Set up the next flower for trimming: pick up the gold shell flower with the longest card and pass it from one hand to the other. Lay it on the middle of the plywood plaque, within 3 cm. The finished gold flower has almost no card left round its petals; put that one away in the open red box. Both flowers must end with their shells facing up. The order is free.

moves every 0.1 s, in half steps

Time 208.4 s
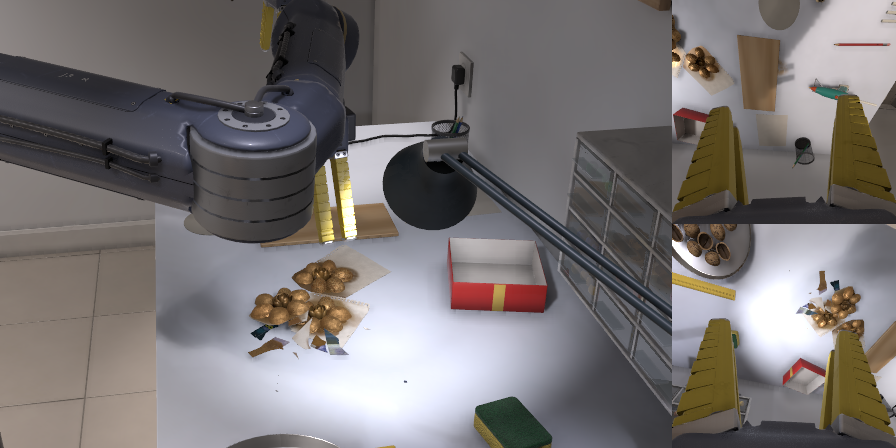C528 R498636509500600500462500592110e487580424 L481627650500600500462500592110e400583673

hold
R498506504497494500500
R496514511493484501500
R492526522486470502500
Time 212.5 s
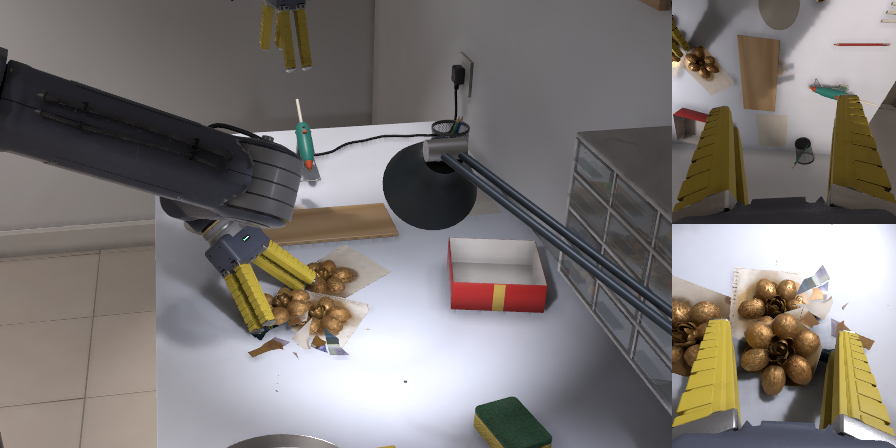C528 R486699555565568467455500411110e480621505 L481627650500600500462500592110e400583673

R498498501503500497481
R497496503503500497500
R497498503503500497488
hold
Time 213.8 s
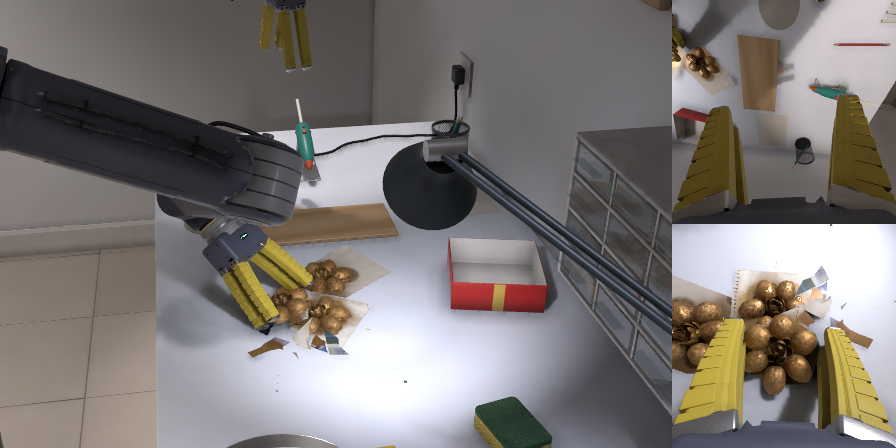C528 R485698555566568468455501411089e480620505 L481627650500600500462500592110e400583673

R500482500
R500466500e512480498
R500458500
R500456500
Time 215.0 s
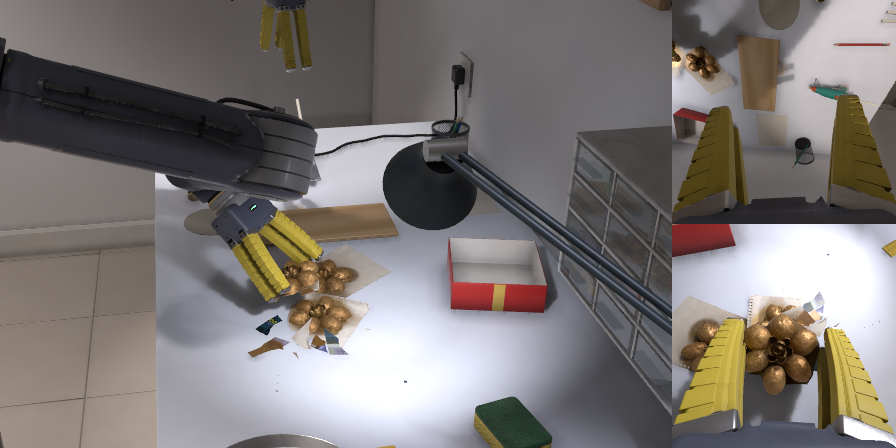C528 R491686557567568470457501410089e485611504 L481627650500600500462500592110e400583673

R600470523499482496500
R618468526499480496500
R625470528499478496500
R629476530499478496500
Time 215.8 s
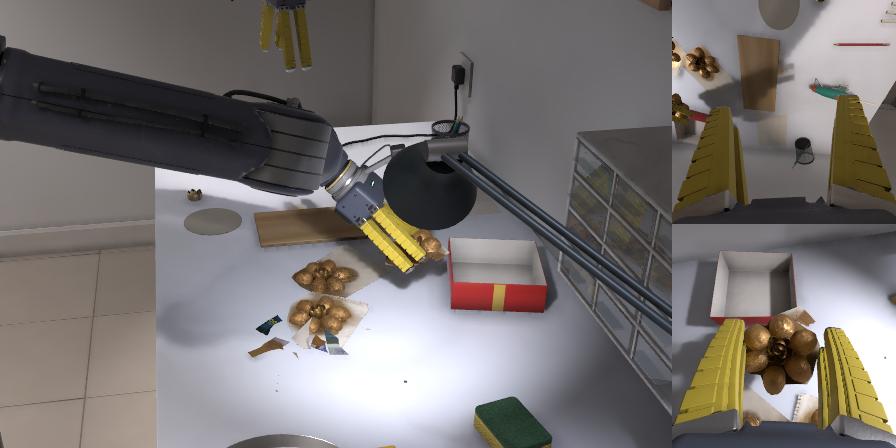C528 R542678569576564488484500401089e489606497 L481627650500600500462500592110e400583673

R629504533500476494500
R625504531500476497500
R615504529500478497500
R592502522500482497500
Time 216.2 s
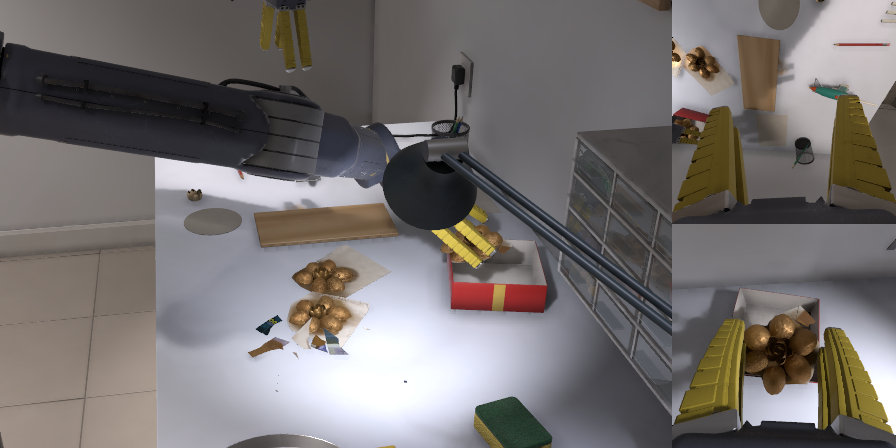C528 R567679575578562498498500400089e487605505 L481627650500600500462500592110e400583673

R561502517500488497500
R530502508
R509502505
R500502503502498499500
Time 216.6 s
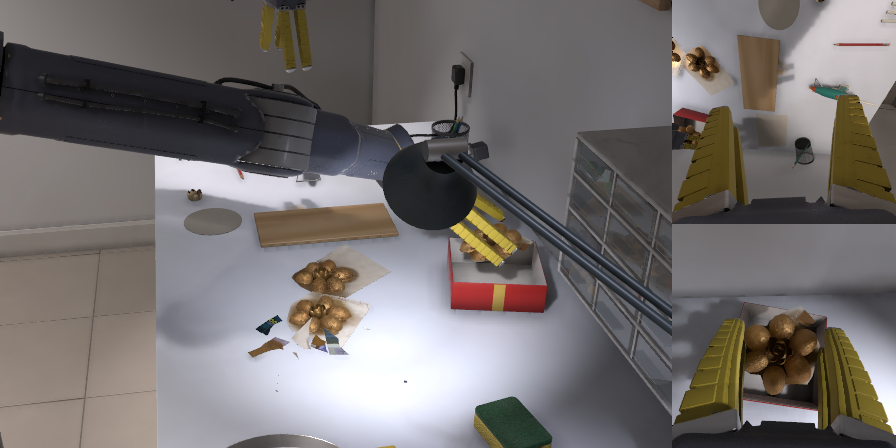C528 R573679576579562501502500400089e484606510 L481627650500600500462500592110e400583673

hold
R500500500
R500502500
R500518500
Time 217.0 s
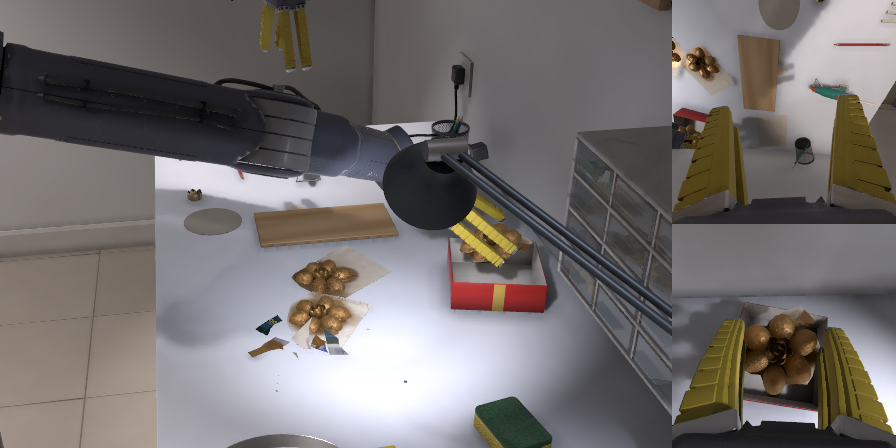C528 R573680576579562502503500400089e484606509 L481627650500600500462500592110e400583673

R500538500
R498556501
R498560501
R498554501
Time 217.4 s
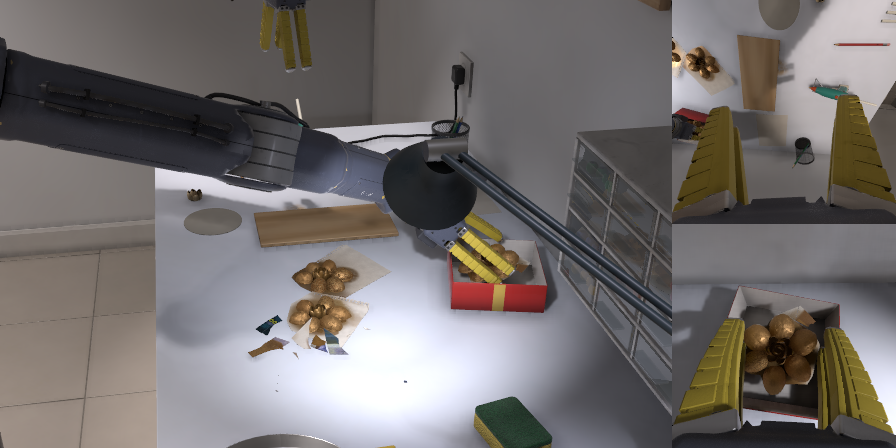C528 R573691576579562502503500400089e479613515 L481627650500600500462500592110e400583673

R500544500
R500534500
R500524500
R498512501
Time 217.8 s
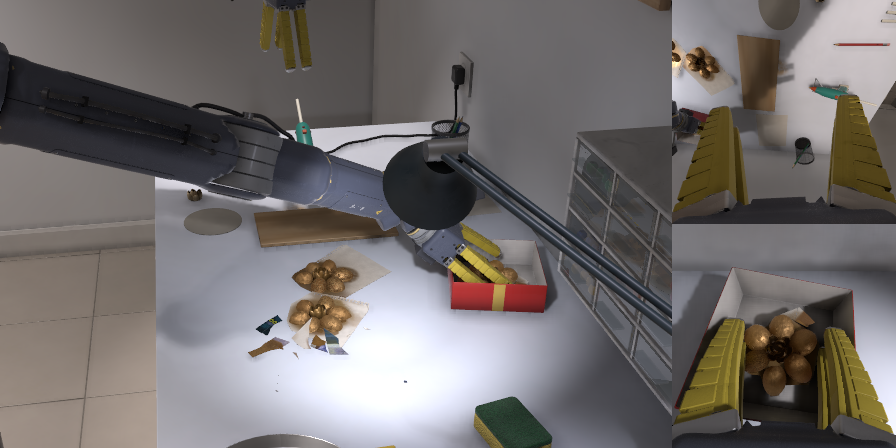C528 R573697576579562502503500400089e472620522 L481627650500600500462500592110e400583673

R500504500500500500507
hold
hold
hold
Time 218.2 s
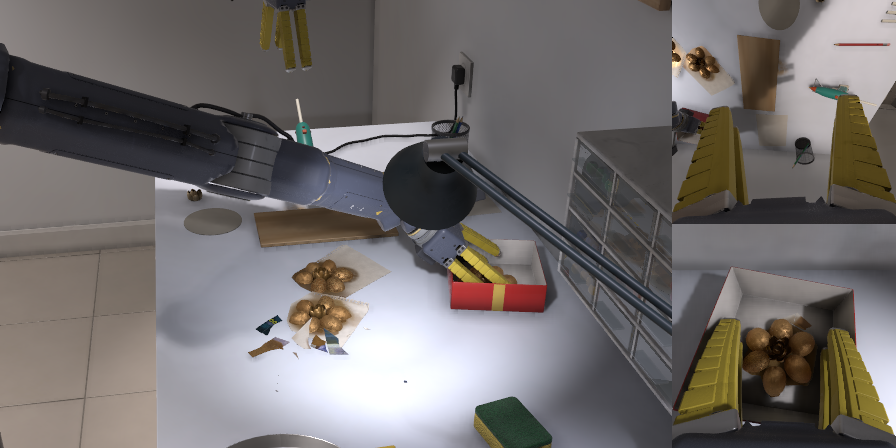C528 R573697576578562502503500400096e472620522 L481627650500600500462500592110e400583673

hold
hold
R500482500
R500460500
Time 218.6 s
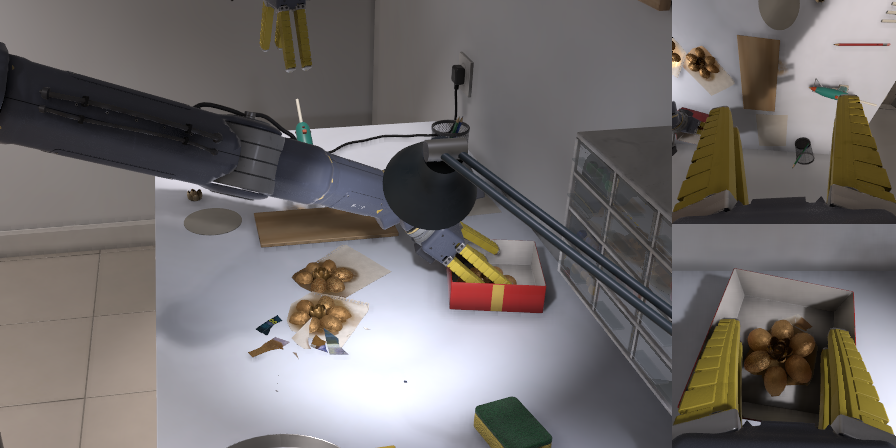C528 R573695577579562502503500400097e473619521 L481627650500600500462500592110e400583673

R502432499e557440447
R494422500501502502500
R472432500508516509500
R441456505515532518500
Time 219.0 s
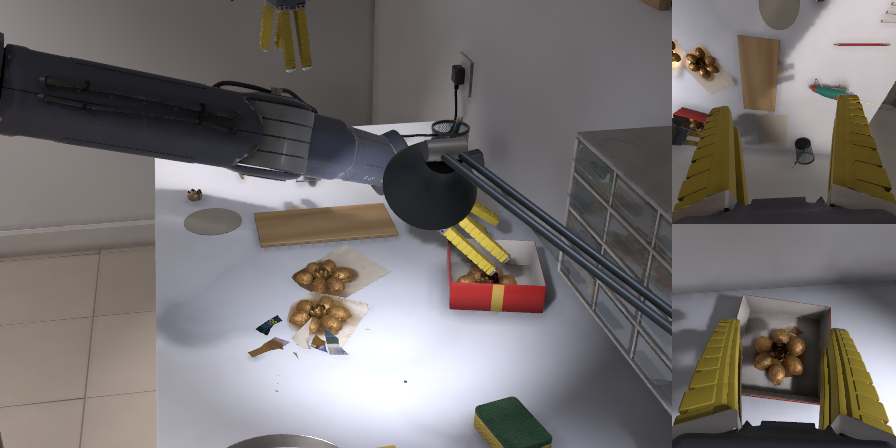C528 R569682576576565499496504400097e484608510 L481627650500600500462500592110e399583673

R416476508519544526500
R406488509523550530460
R400500508524552532460e500494506
R397508508524552532460e498498507
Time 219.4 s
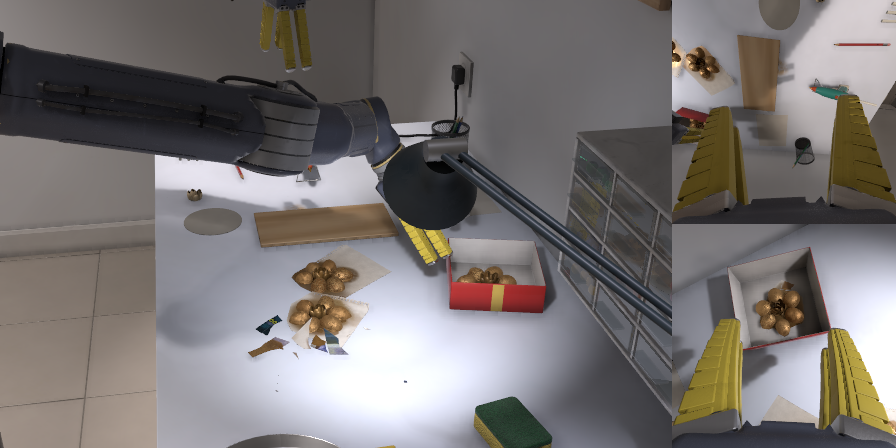C528 R550680578559580488461515409093e485605509 L481627650500600500462500592110e400583673

R397512511524552532500e497502505
R397516508523554533460
R398518510523554533461
R397518511525552533500
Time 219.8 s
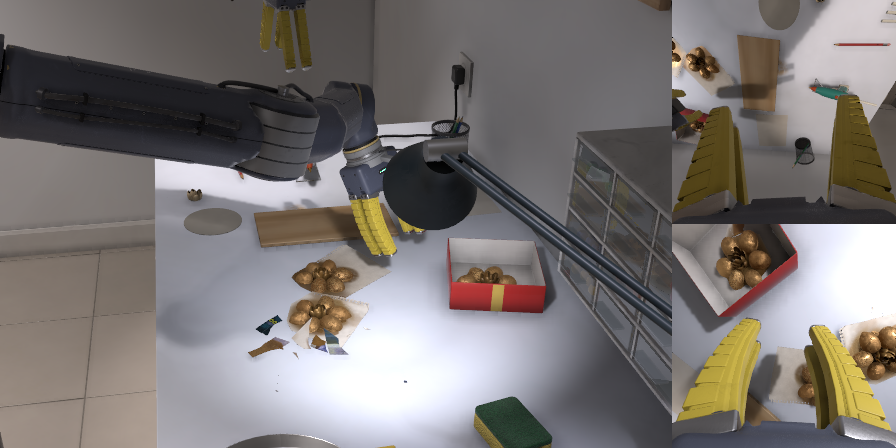C528 R529682580535592485428517433056e485606509 L481627650500600500462500592110e400583673

R397520511525552533500
R398520510524552532500
R400518511524552532500
R408516509522548529500e506516469
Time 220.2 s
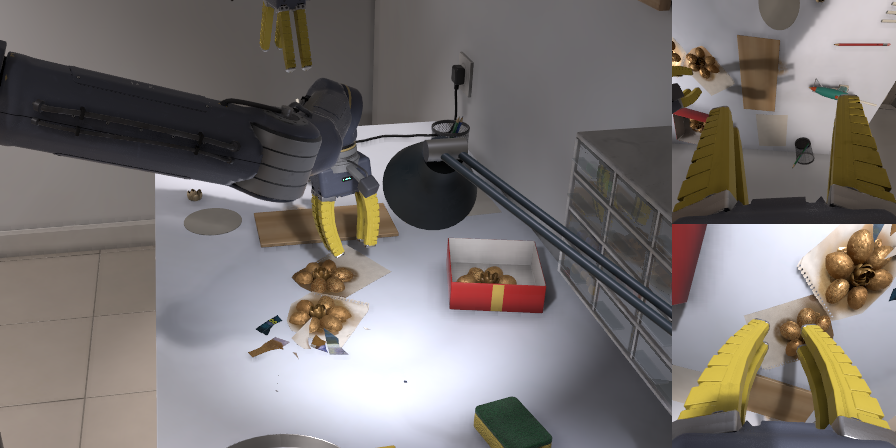C528 R508686582511599494407508465038e485610504 L481627650500600500462500592110e399583673

R428512508516538526500
R453508506511524517500
R474504503506512510500
R490504501
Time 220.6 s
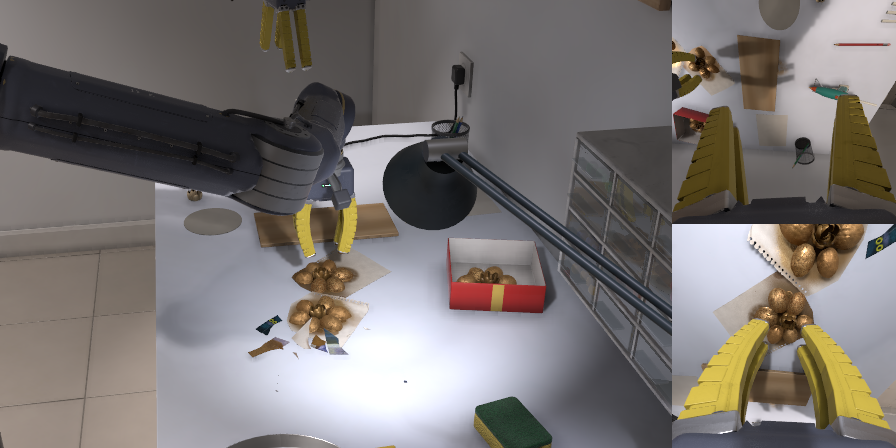C528 R500687583500600500402500480038e486612499 L481627650500600500462500592110e400583673

hold
hold
R500518503
R500538506
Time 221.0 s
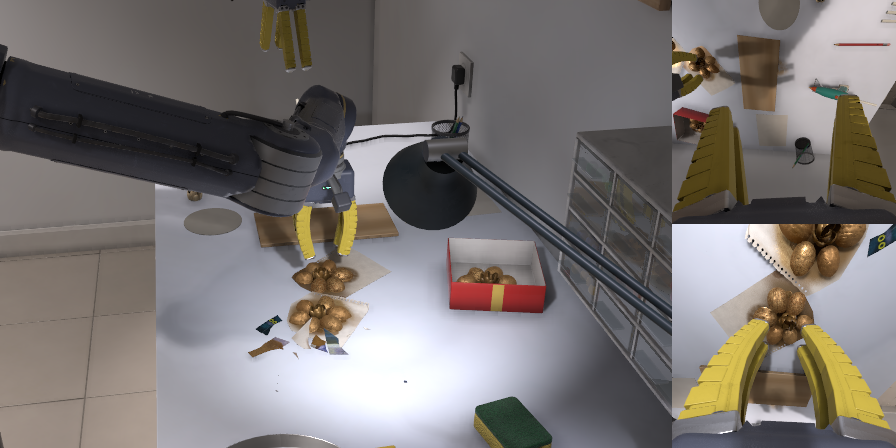C528 R500690583500600500402500480038e485613500 L481627650500600500462500592110e400583673

R500550506500502500500
R500546503
R500536500
R498524501
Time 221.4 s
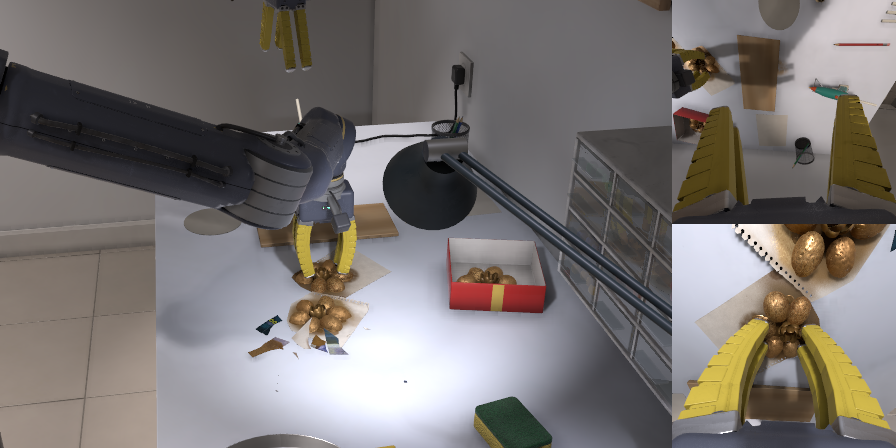C528 R500698584500600500402500481038e482619502 L481627650500600500462500592110e400583673

R495510507502510499500
R487506513500522500500
R473504520500540500500
R455504524500552500500
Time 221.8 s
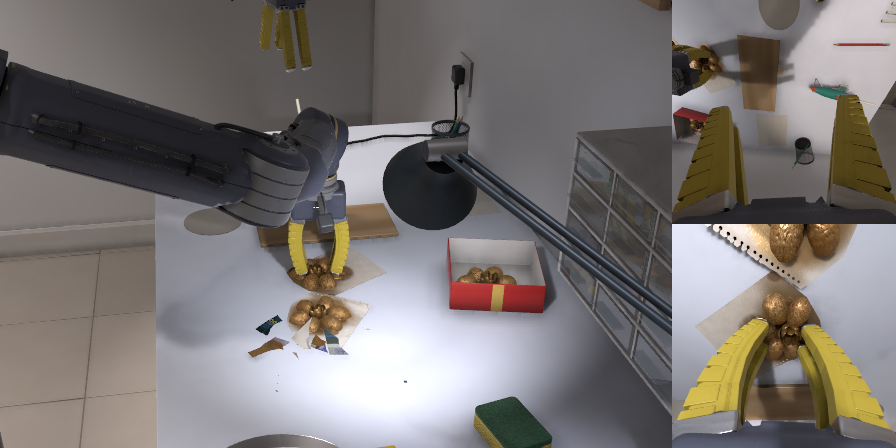C528 R496699587501600500400501501038e481619504 L481627650500600500462500592110e400583673

R433504514501548502500
R418504498501534502500
R410504479500508503500
R411504465498484501500
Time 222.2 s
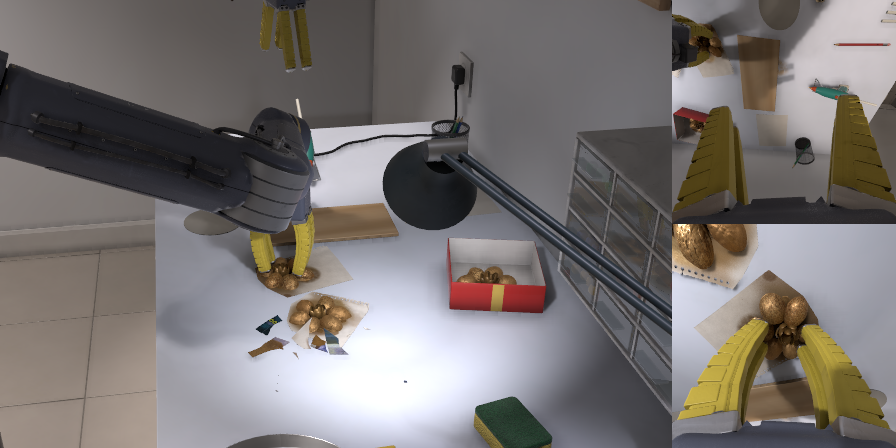C528 R480699586501600500401501517038e481620502 L481627650500600500462500592110e400583673

R413504458500466503500
R416504456500454503500
R424504462498444504500
R432504471497438503500
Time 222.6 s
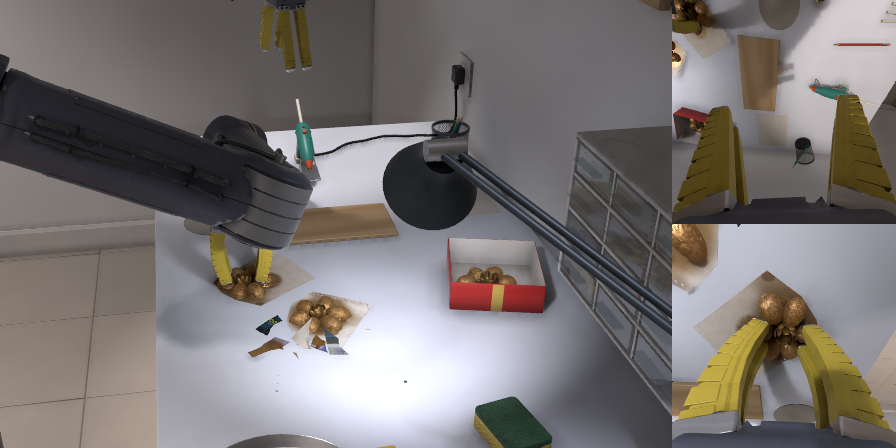C528 R464699578501600501401501483038e482622495 L481627650500600500462500592110e400583673

R442504484497434503500
R450504490498434504500
R456504498498434504500
R459504503498432501500
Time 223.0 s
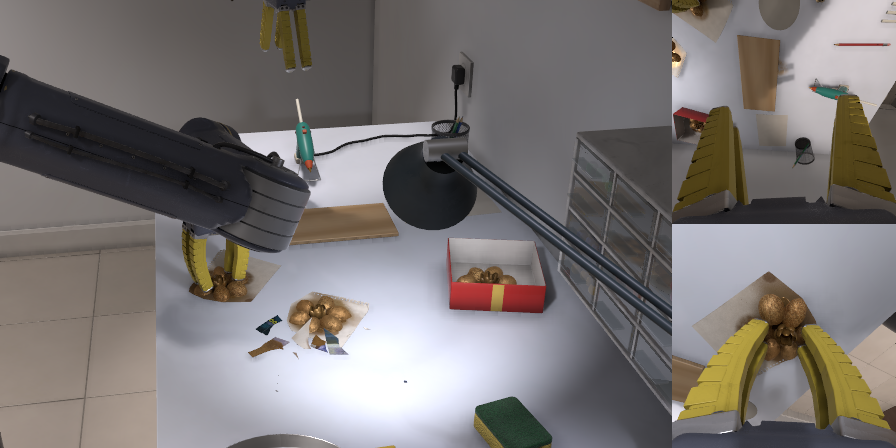C528 R454699576501600501419501441038e481624496 L481627650500600500462500592110e400583673

R461504509498432501500
R463504512498434501500
R468504514497434503500
R467504517498432501500
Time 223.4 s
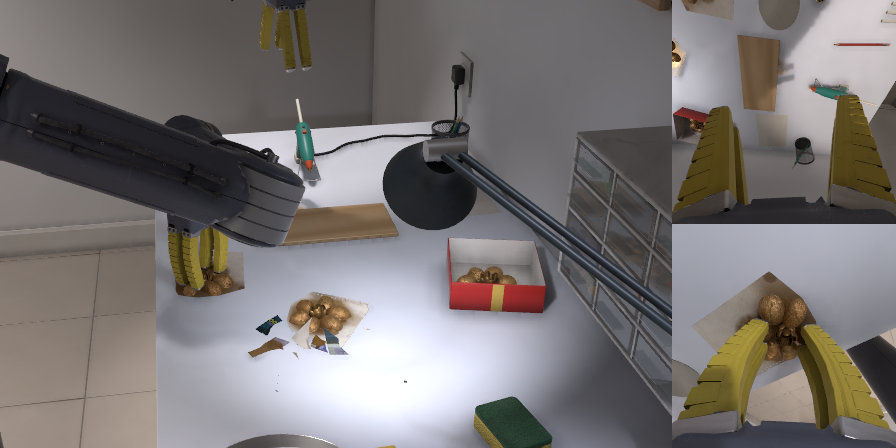C528 R447699579501600500455501411038e480624500 L481627650500600500462500592110e400583673

R467504520498432501500e483512527
R467504520498434501500e482514528
R467504523498436501500
R471504522498438501500
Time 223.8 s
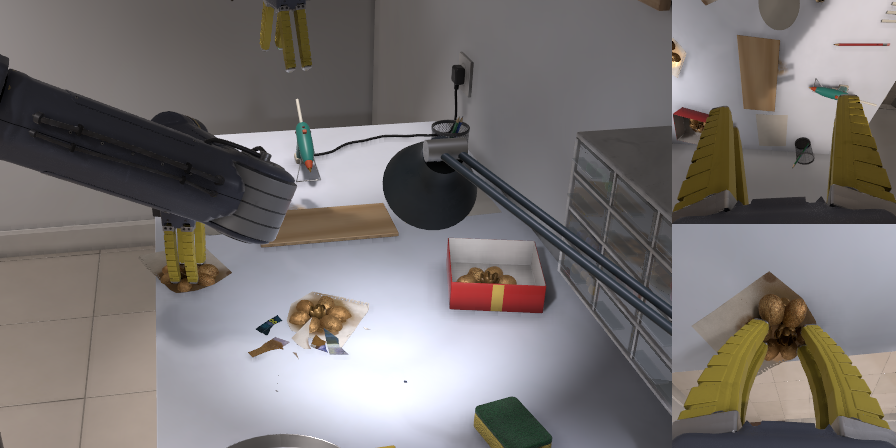C528 R441699583500600501499501400038e477626505 L481627650500600500462500592110e400583673

R476504518497450500500
R483504511497466500500
R491504505500482500500
hold
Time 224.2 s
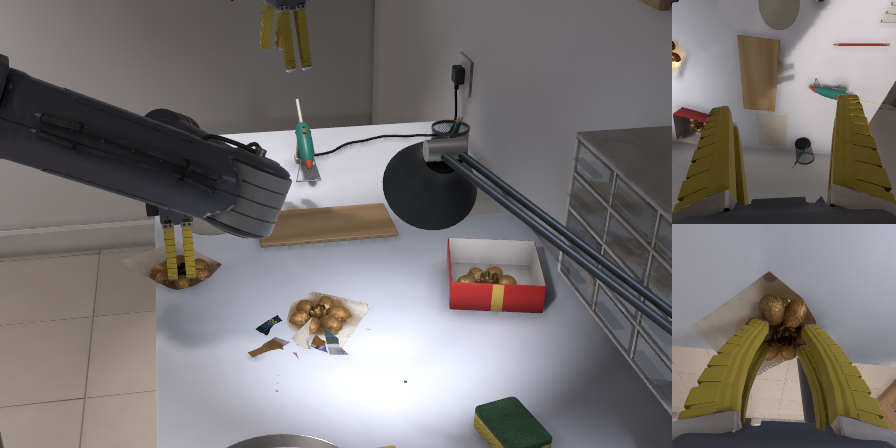C528 R438699586500600501520501402038e475626509 L481627650500600500462500592110e400583673

hold
R497486500
R497468500500500500507
R488460502509510498500
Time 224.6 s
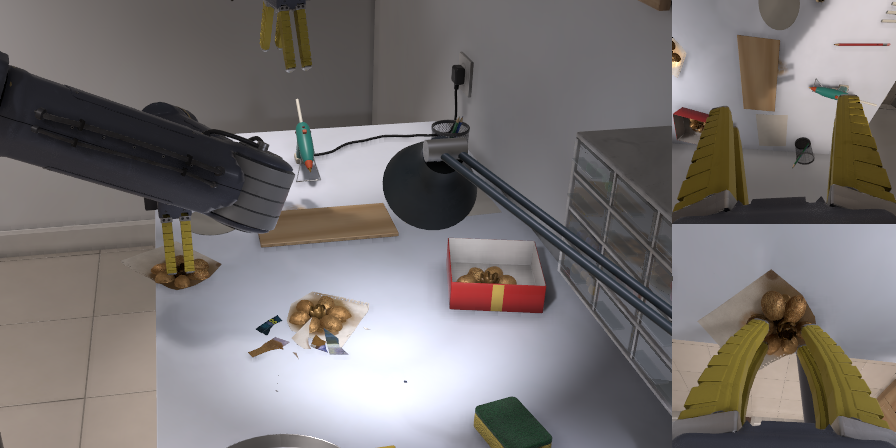C528 R437695586500600502519502402038e476624509 L481627650500600500462500592110e400583673

R476470499519522495500
R459490498532534489500e491536468
R448504500544544487500e474566459
R440508500549548487500e457586458
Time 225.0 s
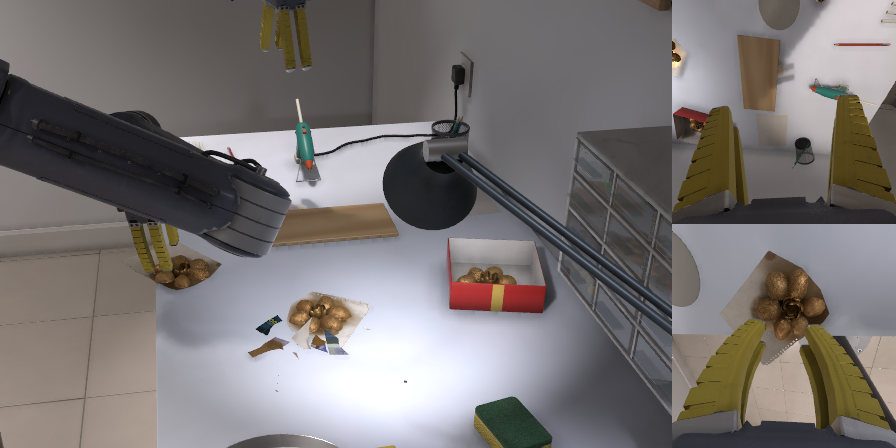C528 R429693586511596525495525403046e475630504 L481627650500600500462500592110e400583673

R439508502551550486500e441598464
R439508499552552485500e419610466
R439508499552552485500
R441506498551552486500
